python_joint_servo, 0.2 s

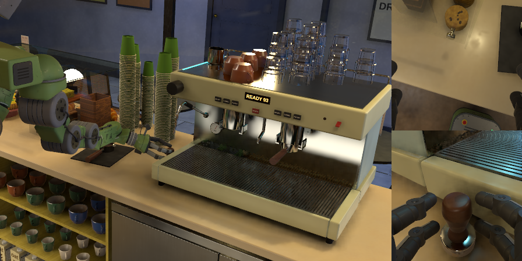R joints -19 37 25 18 83 84 -19, 750 -205 78, 55 -76 -34, -81 -59 0, 42, tips 18 -29 147, 18 28 147, -18 28 147, -18 -29 147. L joints 16 -27 92 78 114 155 -156, 489 312 254, 45 12 -88, 26 -96 0, 126, tips 18 74 147, 18 -74 147, -18 -74 147, -18 74 147. Torso joints 784. Camera -868 -1275 901, 81 47 -35, 52 -85 6
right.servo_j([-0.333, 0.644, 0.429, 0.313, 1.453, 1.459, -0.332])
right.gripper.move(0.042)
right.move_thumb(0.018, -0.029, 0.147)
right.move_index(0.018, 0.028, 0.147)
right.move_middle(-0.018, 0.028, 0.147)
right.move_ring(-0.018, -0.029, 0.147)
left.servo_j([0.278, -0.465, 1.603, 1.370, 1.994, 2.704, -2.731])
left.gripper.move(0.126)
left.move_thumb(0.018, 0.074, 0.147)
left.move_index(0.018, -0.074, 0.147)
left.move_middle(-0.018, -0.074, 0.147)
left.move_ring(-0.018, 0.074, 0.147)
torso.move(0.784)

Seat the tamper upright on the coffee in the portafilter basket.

right.servo_j([-0.323, 0.683, 0.371, 0.300, 1.454, 1.430, -0.294])
right.gripper.move(0.032)
right.move_thumb(0.018, -0.024, 0.147)
right.move_index(0.018, 0.023, 0.147)
right.move_middle(-0.018, 0.023, 0.147)
right.move_ring(-0.018, -0.024, 0.147)
left.servo_j([0.278, -0.466, 1.604, 1.370, 1.994, 2.705, -2.731])
